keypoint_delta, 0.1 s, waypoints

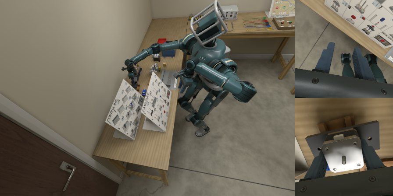R -288 983 1057, 0 100 0, 11 0 99, 57. L 106 752 670, -30 95 -5, -17 0 99, 35. Base. Camera 1912, -12 76 63, 99 16 0

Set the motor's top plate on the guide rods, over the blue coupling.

R529440580504500510500500490 L502500501499499500499499500 B500500500
